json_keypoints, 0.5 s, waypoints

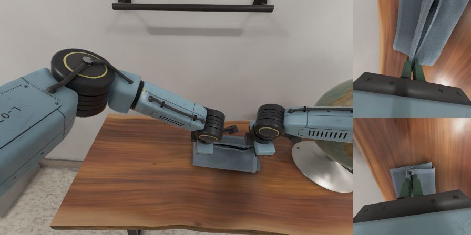R 456 -265 851, 23 -20 -95, -97 -3 -23, 7. L 467 -66 852, 40 0 -92, -92 2 -40, 7. Camera 102 5 1350, 71 5 -71, 7 -100 0
{"right": {"points": [428.2, -240.9, 965.0, 469.5, -264.2, 853.9, 443.3, -265.1, 847.7]}, "left": {"points": [419.6, -65.2, 962.5, 455.0, -65.3, 847.1, 479.7, -65.9, 857.8]}}

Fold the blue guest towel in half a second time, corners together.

{"right": {"points": [454.2, -238.4, 949.0, 496.7, -264.6, 839.2, 472.9, -265.4, 833.0]}, "left": {"points": [443.4, -66.7, 945.9, 485.3, -66.5, 832.8, 506.9, -67.0, 843.4]}}
